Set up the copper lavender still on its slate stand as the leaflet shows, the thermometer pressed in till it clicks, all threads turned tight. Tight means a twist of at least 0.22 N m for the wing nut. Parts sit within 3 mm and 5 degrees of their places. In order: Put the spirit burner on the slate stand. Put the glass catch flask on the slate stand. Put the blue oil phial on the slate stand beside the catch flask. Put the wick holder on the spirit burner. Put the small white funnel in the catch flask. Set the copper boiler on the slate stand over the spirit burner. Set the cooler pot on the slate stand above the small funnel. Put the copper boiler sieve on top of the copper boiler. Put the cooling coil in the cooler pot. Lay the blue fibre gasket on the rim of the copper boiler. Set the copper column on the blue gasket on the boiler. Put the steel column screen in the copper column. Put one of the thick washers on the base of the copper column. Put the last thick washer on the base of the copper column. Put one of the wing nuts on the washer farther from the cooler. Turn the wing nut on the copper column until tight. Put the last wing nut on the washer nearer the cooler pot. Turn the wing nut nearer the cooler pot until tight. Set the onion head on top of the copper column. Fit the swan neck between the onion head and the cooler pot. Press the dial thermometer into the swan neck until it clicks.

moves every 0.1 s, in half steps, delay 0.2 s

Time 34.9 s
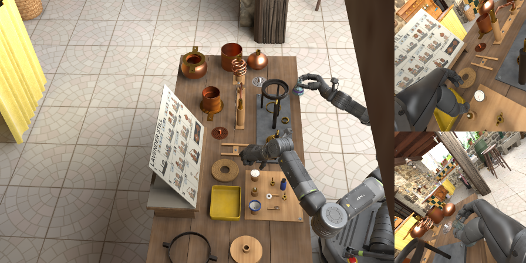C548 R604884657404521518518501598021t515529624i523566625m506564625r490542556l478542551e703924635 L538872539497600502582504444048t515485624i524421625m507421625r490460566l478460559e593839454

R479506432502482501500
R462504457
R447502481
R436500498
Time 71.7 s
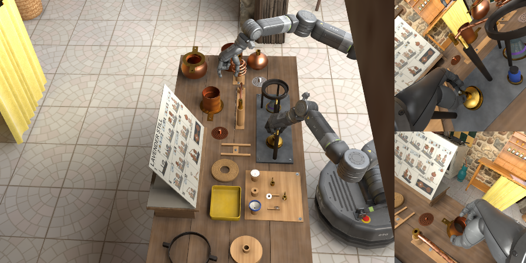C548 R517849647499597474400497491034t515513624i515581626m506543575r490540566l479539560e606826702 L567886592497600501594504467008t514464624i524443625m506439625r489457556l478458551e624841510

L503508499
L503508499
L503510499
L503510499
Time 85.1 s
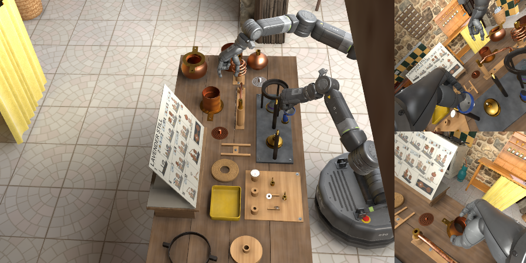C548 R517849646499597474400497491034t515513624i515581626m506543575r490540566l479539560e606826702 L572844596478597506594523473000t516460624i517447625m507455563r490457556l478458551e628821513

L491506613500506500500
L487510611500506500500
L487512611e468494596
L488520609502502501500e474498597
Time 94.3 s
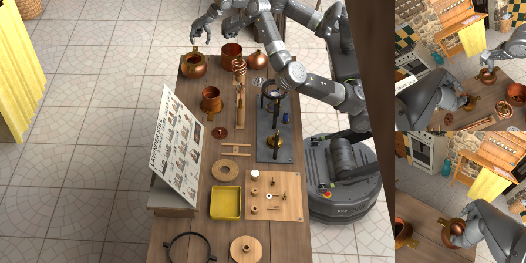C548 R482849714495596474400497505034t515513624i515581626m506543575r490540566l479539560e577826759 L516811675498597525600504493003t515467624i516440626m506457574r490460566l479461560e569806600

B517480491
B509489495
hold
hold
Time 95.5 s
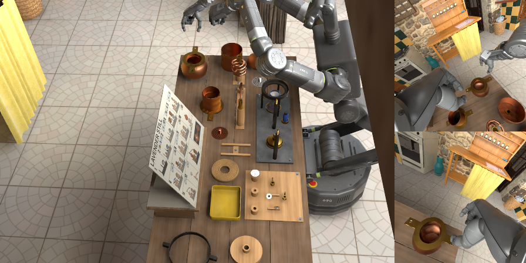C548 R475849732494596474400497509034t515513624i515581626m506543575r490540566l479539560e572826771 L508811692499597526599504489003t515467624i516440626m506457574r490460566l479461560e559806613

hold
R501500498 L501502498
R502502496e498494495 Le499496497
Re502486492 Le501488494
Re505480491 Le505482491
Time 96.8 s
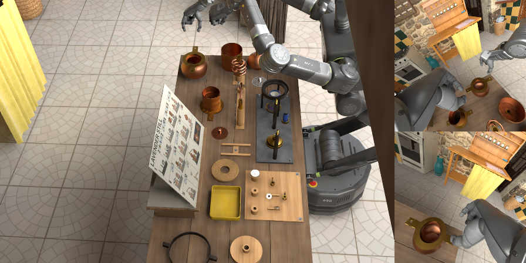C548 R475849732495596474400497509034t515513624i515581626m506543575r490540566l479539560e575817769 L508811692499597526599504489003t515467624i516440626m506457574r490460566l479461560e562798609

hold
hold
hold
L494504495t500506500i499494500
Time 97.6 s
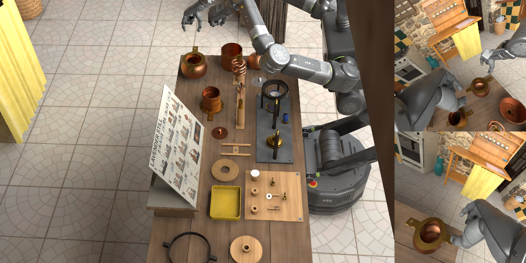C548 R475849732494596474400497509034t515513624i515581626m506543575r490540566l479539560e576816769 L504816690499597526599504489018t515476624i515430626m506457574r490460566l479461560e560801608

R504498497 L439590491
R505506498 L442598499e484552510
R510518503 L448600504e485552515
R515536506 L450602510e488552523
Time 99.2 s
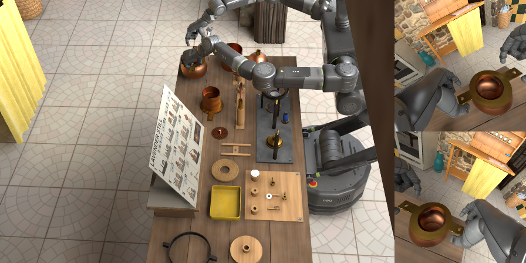C548 R478873733494596474401497510034t515513624i515581626m506543575r490540566l479539560e578828775 L474873695499596526599504490034t515488624i515419625m506457574r490460566l479461560e554832622

hold
R502496496
hold
R502496496
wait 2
R501506498t500506500i500494500 L504506497500498500500t500494500i500506500
R501516498500498500500t500512500i500489500 L505518498t500488500i500511500
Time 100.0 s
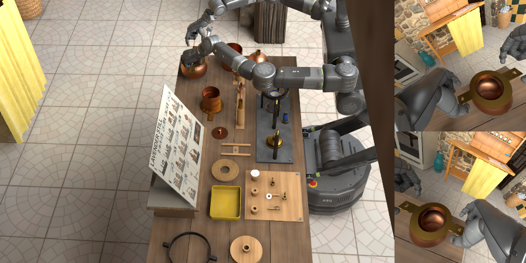C548 R478873733494596474401497510034t515513624i515581626m506543575r490540566l479539560e578828775 L474873695499596526599504490034t515488624i515419625m506457574r490460566l479461560e554832622

R501526498t500512500i500488500e496510495 L505528498500498500500t500488500i500512500
R501528498502498501500t500511500i500487500e497510496 L504530497500498500500t500489500i500512500e500510504
R501524498502498501500t500508500i500494500e497512496 L502524496t500492500i500506500
R502514496t500503500i500495500e497510496 L502512496t500498500i500505500
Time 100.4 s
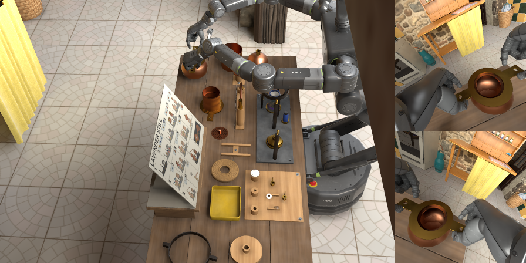C548 R477879733494597475400497509014t515526625i515567626m506543575r490540566l479539560e578829774 L474880695499597526600503492014t515474624i515433626m506457574r490460566l479461560e554834622

R503506499t500500499i500497499 L504506497i500504499
R503504499t501506498i502490498m500500498r500500498l500500499 Lt500493498i501511497m500500498r500499498l500499498
Rt501509498i502488497m500500497r500500497l500500497 Lt501486496i502517495m500500497r500500497l500500497
Rt501510498i502488497m500500497l501500497 Lt502484495i503517494m500500497
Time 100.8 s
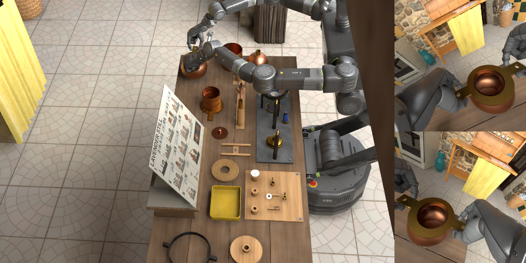C548 R477881733494597475400496508013t515526624i515566626m506543574r490540566l479539560e577830774 L474881695499597526600504492013t515474624i515434626m506457574r490460565l479461559e554835622

Rt500511497i501488496m500500497r500500497 Lt501483495i503518494m500500497r500500497l501500497
Rt501512497i502486496m500500497r500500497l501501497 Lm500500497r500500497
Rt501513497i502485496m500500497 Lm500500497l501499498
Rt501514496i502484495m500500497r500500497 Lm500500497r500500497l500500498
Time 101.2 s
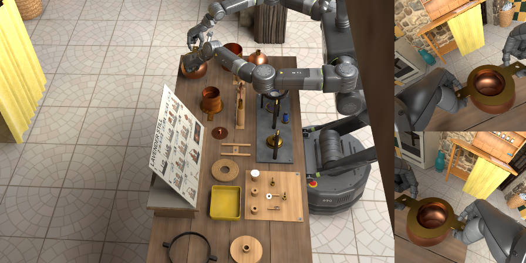C548 R477881733494597475400496508012t515527624i515565625m506543570r490540562l479539556e577830774 L474881695499597526600503492012t515473624i515436625m506457570r491460561l479461556e554835622

Rt501515496i502483495m500500497r500500497l500500498
Rt501517495i503482494m500500497l500500498 Lm500500497r499499497l500500498
hold
Rm500500497r500501498l500501498 Lm500500497l500499498
hold
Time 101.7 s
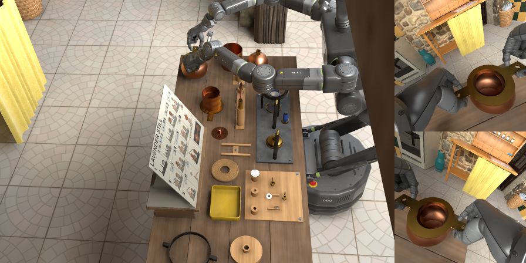C548 R477881733494597475400496508011t515527624i516565626m506543566r490540559l479540553e577830775 L474881695499597526600503492012t515473624i515436625m506456565r490459558l479460553e554835622

Li503517495m500499498r500499499l500499499
Rt501516496m500501499r500501499l500501499
R504492497 L503492499
R504482497 L504480497m500499499r500499499l500499499
R503460490t501514496i502484495m500501499r499502499 L505458491
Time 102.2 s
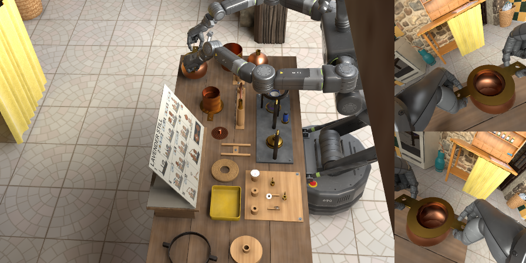C548 R477881733495597475400496508012t515527624i516565626m506544563r490541557l478541551e578830775 L474881695499597526600503492012t515473624i516435625m506456563r490459557l478459551e554835622

R504434480499498502500t501510497i501491497 L507434479499498502500
R507420465499496502500t499492503i498512504m500499511r500499510l501498509 L511422465500496500500
R509418457500496500500t499492503 L514414456500496500500
R509434462500496500500i498509503e490468481 L514428460500496500500
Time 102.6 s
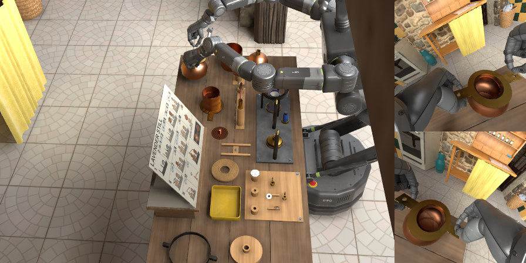C548 R478870730494596474400496507000t516537622i517554623m506544564r490542558l478541552e577826774 L475870692498597526600504493013t515473624i516436625m506455562r490458556l478458551e554830618

R506464476m500500502r500500502l500500502 L508458477
Rm500500501 L505496496t499509504i497488504m500501503r500500502l501501502
Lt499509504m500502509r500502508l501502507
L502502501i498489503r500502507
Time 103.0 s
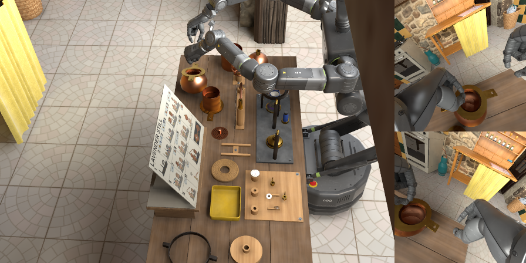C548 R479861725495596474400496505007t515531624i515563626m506543573r490541566l479539560e577821772 L477861687498597526600504495000t515461621i517448622m506455563r490458556l478458551e554826613

R503496499 Lr500501505
Lm500500502r500500502
R504496497 Lm500500502r500500502l500500502
R502498496 Lm500500502r500500502
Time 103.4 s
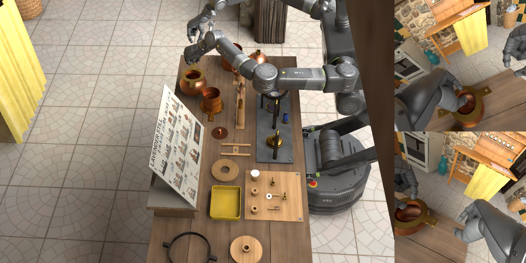C548 R479861725495596474400496505008t515530624i515563626m506543574r490540566l479539559e577822772 L477861687498597526600504495007t515469625i515436625m506457571r490460563l479460557e554826613

Lm500500502r500500502
Lm500499502l500501501
hold
Rt500497500i500503500 L504496497t501503500i500497500
Rt500491500i500509500 L505488491t501509500i500492500
R502496496t500486500i500514500 L505482478500498500500t500514500i499486500
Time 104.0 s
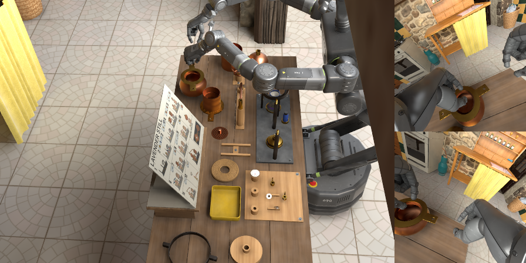C548 R479862725495596474400496505008t515530624i515564626m506543574r490540566l479539559e576822772 L477862687498597525600504495009t515470625i515436625m507456574r490460566l478461560e554826613

R503496486t500485500i500515500 L509484453500496500500t500515500i500485500
R503498468500498500500 L512492430500494500500i500490500
R501500442500494500500 L513504410502492501500
R499506420502490501500 L510516408502492501500e514512422
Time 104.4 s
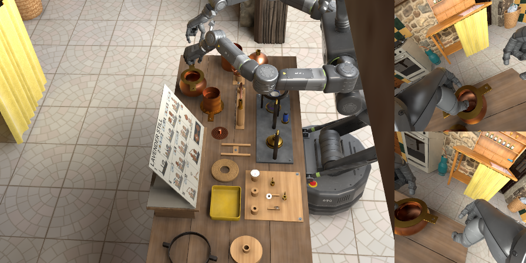C548 R479862722495596474400496505032t515515624i515580626m506543574r490540566l479539559e576821771 L478859679497597525600504498032t515485625i515420625m507456574r490460566l478461560e555825605

R493518415503490499500 L503530425501492498500e511514445
R490530420501490498500 L495538450501494498500e508520468
R484542444 L488548476e502526492
R483544468499496502500 L485548494
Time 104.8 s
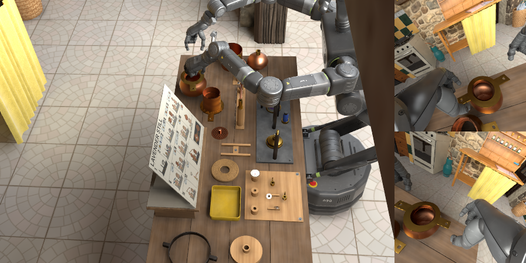C548 R478864708497597475400497499034t515513624i515581626m506543574r490540566l479539559e570823761 L479864664496596526600504503034t515487625i515419625m507456574r490460566l478461560e557829592

R488536485 L489536503
R494522495 L493522505
R498506499
L502500501
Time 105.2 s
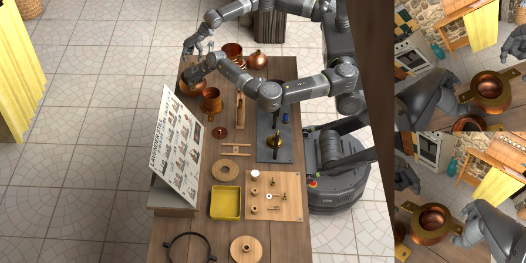C548 R474873701498597474400497496034t515513624i515581626m506543574r490540566l479539559e568827756 L475873663496596526600503503034t515487625i515419625m507456574r490460566l478461560e557833593

R503498499
hold
hold
hold
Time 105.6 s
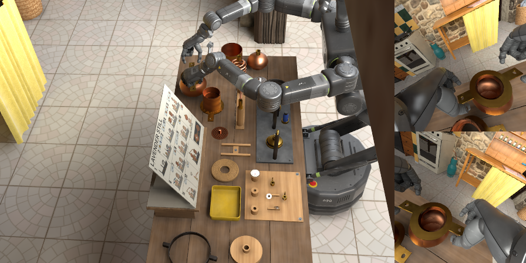C548 R474874701498597474400496496034t515513624i515581626m506543574r490540566l479539559e568828756 L475873663496596526600504503034t515487625i515419625m507456574r490460566l478461560e557833593

hold
L504498502
hold
R504496502
hold
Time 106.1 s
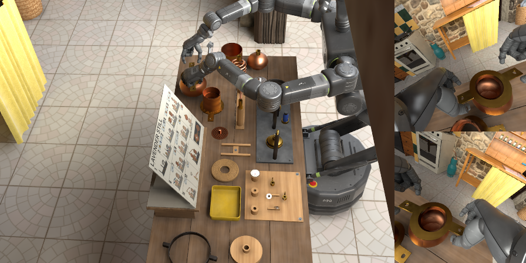C548 R474874701498597474400496496034t515513624i515581626m506543574r490540566l479539559e568828756 L475874663496596526600504503034t515487625i515419625m507456574r490460566l478461560e557833593

hold
R503500499t500502500 L502500501t500498500i500501500
R503508499t500508500i500494500 L502508501500498500500t500492500i500506500
R502518501t500513500i500488500 L502518501t500487500i500512500
R502528501t500512500i500488500 L503528499t500488500i500512500
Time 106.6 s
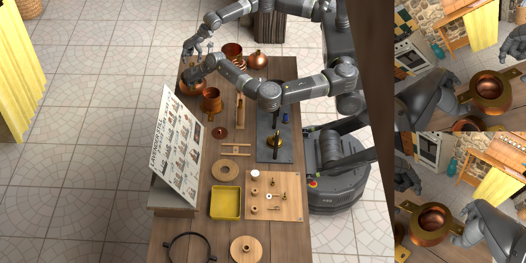C548 R474875701498597474400496496032t515515624i515580626m506543574r490540566l479539559e568828756 L475874663496596526600503504031t515485625i515421625m507456574r490460566l478461560e557833593

R502532501t500510500i500488500 L503532499t500489500i500512500
R503528499t500501500i500496499 L503524499t500496499i500504499
R503516499t501507499i501490498m500500498r500500499l500500499 L503516499t500500499i500502500
Rt501513496i502485495m500500497r500500497l500500497 Lt500495499i501505499
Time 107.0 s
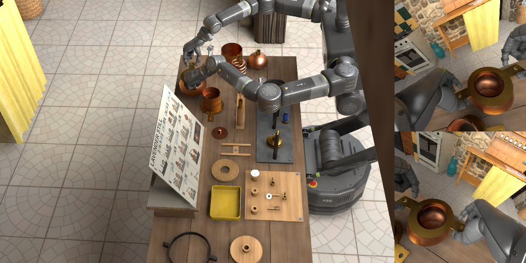C548 R474881701498597474400496496014t515526625i515567626m506543574r490540566l479539559e567831756 L475881663496596526600503504014t515474625i515433626m507456574r490460566l478461560e557837593

Rt501516495i502482495m500500497 Lt500488497i501512497m500500497r500500498l501499498
Rm500500497r500500497l501500497 Lt501482496i502518495r500500497
Rt501515496m500500497r500500497l501501498 Lt501482495m500500497l501499497
Ri503483495m500500497l501501498 Li503517495m500500497r500500497
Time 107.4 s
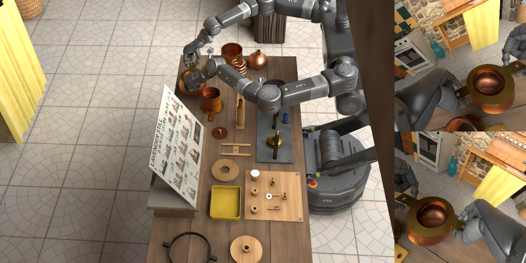C548 R474882701497597474400496496011t515528624i515565625m507543571r490540563l479539556e567832756 L475882663496596526600503504012t515472624i515435625m507456572r490460564l479461558e557837593

Rm500500497r500500497l500500498 Lm500500497r500500497l500500498
Lm500500497l500500498
Rm500500497r500501497l500500498 Lt501486496i502514496m500500497r500500497l500500498
R503500499 Lt501492498i501509498m500500497l500499498
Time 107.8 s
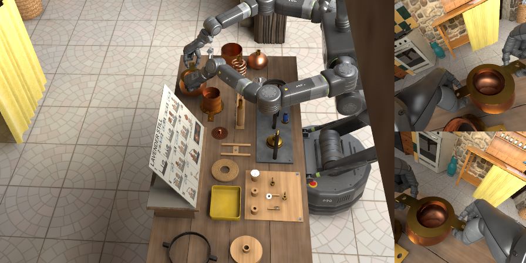C548 R474882701497597474400496496011t515528624i515565625m507543567r490540559l479540554e568832756 L475882663496596526600503504011t515471624i515435625m507456569r490460561l479460556e557837593

Rm500500497l500501498 Lt501494498i501507498m500500497r500499497l500499498
Rm500501498r499501498 Li501508498m500500497l500499498
Ll500499498
Lt500492499m500499498r499499499
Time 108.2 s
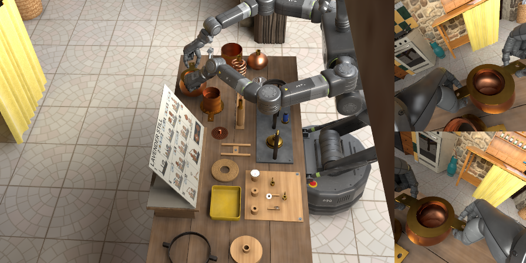C548 R474882701497597474400496496012t515528624i516565625m507544564r490541558l479541552e567832756 L475882663496596526600503504012t515473624i515434625m507456565r490459558l479459553e557837593

Rm500501499r500501499l500501499
Lt500491498r500499499l500500499
Li501509498r500499499
Lt501490497
Li501510497r500499499
hold
Lt501490498i502511497
Lt501489498
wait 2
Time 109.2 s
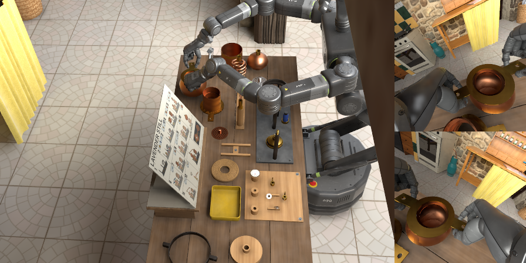C548 R474882701497597474400496496012t515528624i516565625m507545563r490543556l478542551e567832756 L475882663496596526600503504012t515472624i516435625m507455563r490457556l478458551e557837593

hold
R504496500 L502492501
R504490500 L502488501
R503480499e497488494 L503478499
R503468499e499482497 L505468498
R505454496e498480495 L506456497t501487497i501512497
R505448494500498500500e499480493 L507450495i501513496
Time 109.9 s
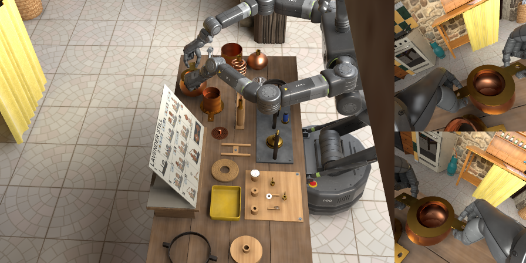C548 R474879701498597474400497496013t515527624i516565625m507545563r490543556l478542551e568830756 L475879663496596526600503504013t515473625i516434625m507455563r490457556l478458551e557836593

R507436490 L507438490499498502500t502485496i502515496e503468495
R510432485 L512434486t502484495i503516495e502466492
R513426480500498500500 L513426480t502483495i503517495e504466488
R514426478 L517426477t502484495e504468488
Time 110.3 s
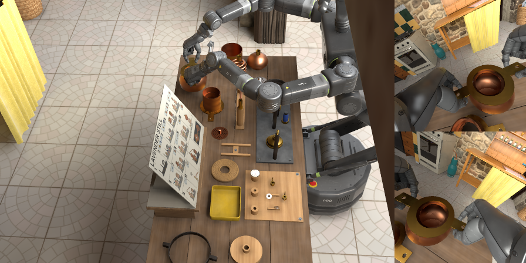C548 R474869700498597474400497495013t515527624i515565625m507545563r490543556l478542551e568824756 L476869662495597526600504505012t515472625i515435625m507455563r490457556l478458551e558830591

R515422476500498500500 L517424477500498500500e507466488
R516424474500498500500 L517424475e506468489
R516426474500498500500 L517424475e508468489
R516426474500498500500 L517426475500498500500e511466488
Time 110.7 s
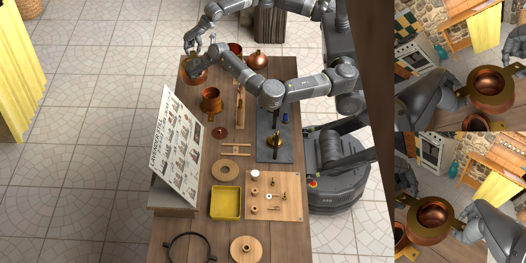C548 R477854695498597474400497494013t515527624i515565625m507545563r490543556l478542551e568817753 L479854657494597526600504506012t515472624i515435625m507455563r490457556l478458551e559823587

R517428475 L517430475
R517436477 L518438478
R515448481 L514446482
R512458486 L512458486
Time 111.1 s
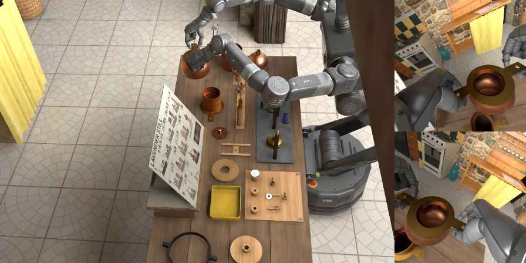C548 R480839689499597474400497493013t515527624i515565625m507545563r490543556l478542551e568810749 L483839651494596526600504507012t515472624i515435625m507455563r490457556l478458551e562816584

R507470490 L509470491
R507480495 L507480495
R505490498
hold
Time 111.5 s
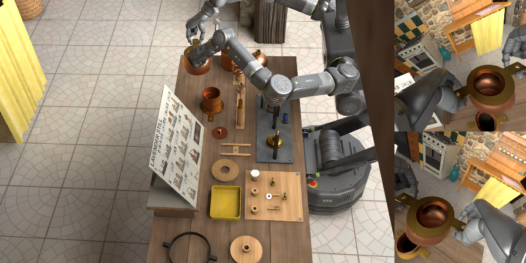C548 R481833687499597474400497493013t515527624i515565625m507545563r490543556l478542551e569807747 L484833649494597526600504507012t515472624i515435625m507455563r490457556l478458551e563814583

hold
hold
hold
hold
R505496503 L505494503
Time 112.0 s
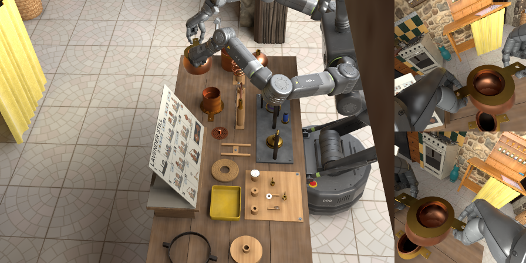C548 R481833687499597474400497493013t515527624i515565625m507545563r490543556l478542551e569807747 L484832649494597526600504507012t515472624i515435625m507455563r490457556l478458551e563814583

hold
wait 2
L502496501
B497504499
B491511496
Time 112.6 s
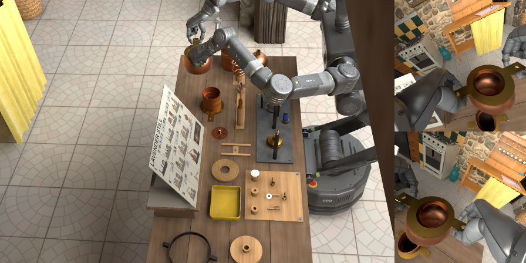C548 R481833687499597474400497493013t515527624i515565625m507545563r490543556l478542551e569807747 L484832649494597526600504507012t515472624i515435625m507455563r490457556l478458551e563814583

B485520493
Lt503483495 B479528490
B474535488
B469541486
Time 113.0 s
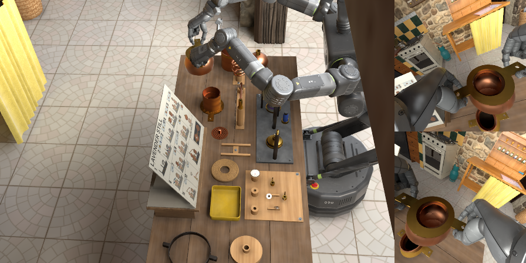C548 R485833684498597474400497495013t515527624i515565625m507545563r490543556l478542551e576806741 L488832646495597525600504506012t515472624i515435625m507455563r490457556l478458551e567814576

B465545484
B463549482
B461552482
B460554481
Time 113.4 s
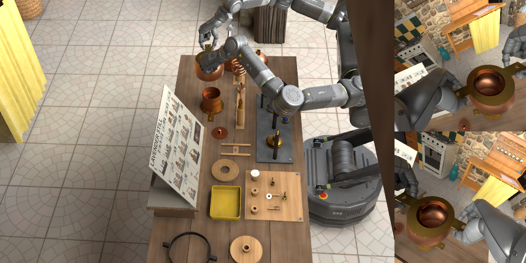C548 R501833669497597474400497500013t515527624i515565625m507545563r490543556l478542551e592807724 L501832631496597526600504501012t515472624i515435625m507455563r490457556l478458551e575814560

B460554481
B461552482
B462551482
B465546483
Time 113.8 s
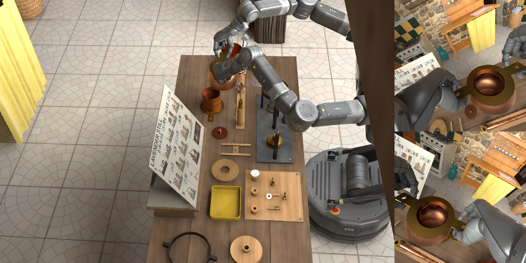C548 R515832655496597475400497505013t515527624i515565625m507545563r490543556l478542551e611807702 L513832617497597526600504496012t515472624i515435625m507455563r490457556l478458551e585814540

B469541485
B473536488
B477530490
Rt502516496 B483521492
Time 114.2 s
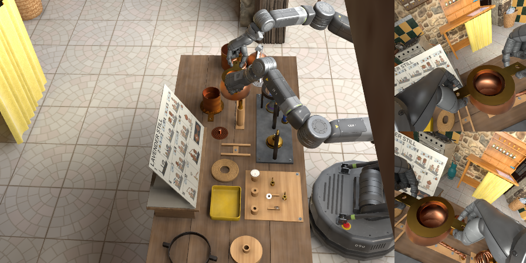C548 R528833641494597475401497510013t515527624i515565625m507545563r490543556l478542551e625807684 L524832603499596526599504491012t515472624i515435625m507455563r490457556l478458551e591814524

B489514495
hold
hold
hold
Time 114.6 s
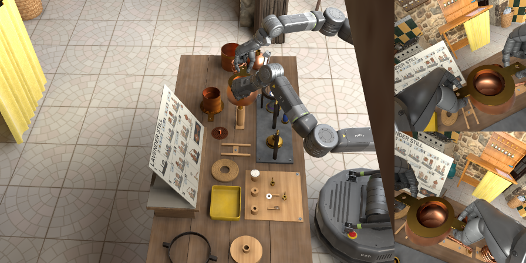C548 R533833634494597475401497512013t515527624i515565625m507545563r490543556l478542551e630807677 L529832596499596526599504489012t515472624i515435625m507455563r490457556l478458551e593814518

hold
hold
hold
hold
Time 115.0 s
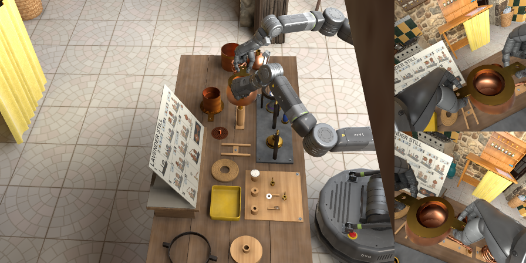C548 R532833635494597475401497512013t515527624i515565625m507545563r490543556l478542551e630807678 L528833597499597526599504489012t515472624i515435625m507455563r490457556l478458551e593814518

hold
hold
R511486497 L509486496
R521476491 L519476490
